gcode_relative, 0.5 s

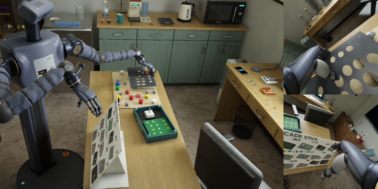R 499 -32 352, 0 0 -100, 97 26 0, 96, tips 15 -12 123, 21 106 124, 4 106 125, -13 107 122, -28 104 102. L 221 844 63, -1 -1 -100, -70 -71 1, 79, tips 16 1 125, 21 -96 126, 3 -89 125, -13 -94 122, -28 -94 107. Base. Camera 1284 -715 1130, -48 68 -55, 79 61 7

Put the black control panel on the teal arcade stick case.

T2 G91 G1 X52.2 Y-70.5 Z34.5 A0.4 B0.8 C2.1 S63.9
T2 M100 (thumb) -1.4 -0.3 -0.6
T2 M100 (index) 0.2 1.3 -0.4
T2 M100 (little) 0.0 2.4 0.2
